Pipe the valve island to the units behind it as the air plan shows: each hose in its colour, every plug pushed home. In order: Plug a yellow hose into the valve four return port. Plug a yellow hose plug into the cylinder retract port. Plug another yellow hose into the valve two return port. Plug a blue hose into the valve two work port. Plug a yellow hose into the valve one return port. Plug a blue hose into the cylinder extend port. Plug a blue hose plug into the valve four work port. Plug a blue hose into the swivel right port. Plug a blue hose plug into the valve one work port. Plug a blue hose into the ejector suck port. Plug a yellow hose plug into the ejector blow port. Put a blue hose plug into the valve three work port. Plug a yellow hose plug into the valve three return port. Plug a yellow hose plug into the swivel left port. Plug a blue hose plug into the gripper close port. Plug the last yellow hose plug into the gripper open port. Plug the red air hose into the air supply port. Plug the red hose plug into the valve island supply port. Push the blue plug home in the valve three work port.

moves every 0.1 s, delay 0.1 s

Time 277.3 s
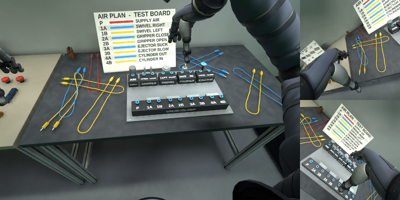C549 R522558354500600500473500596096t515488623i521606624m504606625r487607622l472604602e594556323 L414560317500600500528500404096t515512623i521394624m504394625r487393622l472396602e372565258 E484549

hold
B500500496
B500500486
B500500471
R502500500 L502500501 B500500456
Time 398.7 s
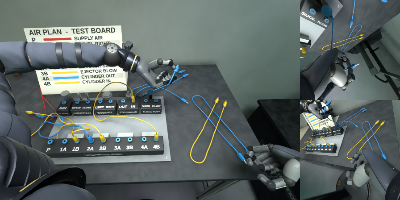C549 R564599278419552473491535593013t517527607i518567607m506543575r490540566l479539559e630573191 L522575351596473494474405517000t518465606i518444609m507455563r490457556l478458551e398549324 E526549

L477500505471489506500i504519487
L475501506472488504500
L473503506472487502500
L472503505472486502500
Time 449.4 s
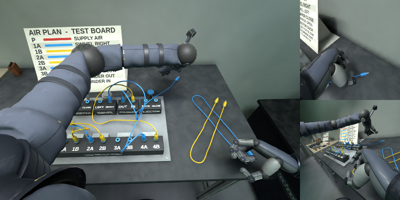C549 R558605284416548476460474588013t517527607i518567607m506543575r490540566l479539559e619599197 L528610397535584542584491447013t517473606i517433608m506456574r490460566l478461559e456562342 E526549

L505525502505503502500
L501519500
L499511500
hold
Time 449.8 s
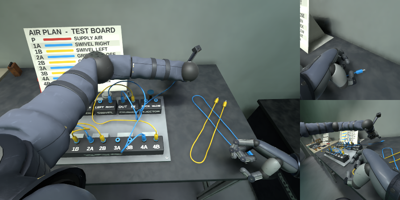C549 R558605284416548476460474588013t517527607i518567607m506543575r490540566l479539559e619599197 L531620398534581548582500443013t517473606i517433608m506456574r490460566l478461559e460567341 E526549

hold
L501501501
L503504504
L507508508
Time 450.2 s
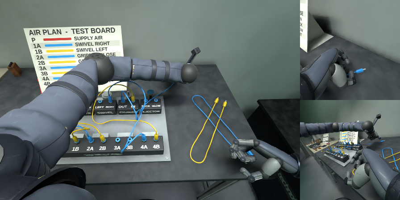C549 R558605284416548476460474588013t517527607i518567607m506543575r490540566l479539559e619599197 L531622399534581548582500443013t517473606i517433608m506456574r490460566l478461559e461567341 E526549

L510511512501500500500
L511514513
L510516511500501500500
L507516508
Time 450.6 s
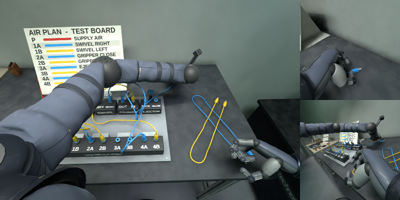C549 R558605284416548476460474588013t517527607i518567607m506543575r490540566l479539559e619599197 L535626403534581548582500443013t517473606i517433608m506456574r490460566l478461559e467570340 E526549

L503514504
L501513501e507503498
L500510501e505499499
L500506500e504498500
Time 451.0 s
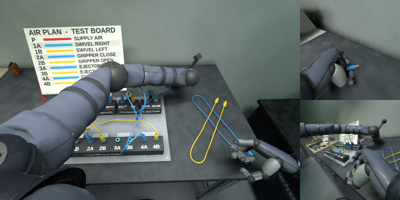C549 R558605284416548476460474588013t517527607i518567607m506543575r490540566l479539559e619599197 L537633405534581548581500442013t517473606i517433608m506456574r490460566l478461559e471572338 E526549

L500503500e502499500
L500503500l501500501
hold
hold
Lt500495500i501505500
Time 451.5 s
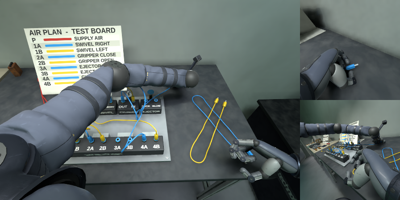C549 R558605284416548476460474588013t517527607i518567607m506543575r490540566l479539559e619599198 L537634406534581548581500442013t517473606i517433608m506456574r490460566l479461560e472572338 E526549

L500504500
Li501505500
Lt500498500i500505500
Li500505500
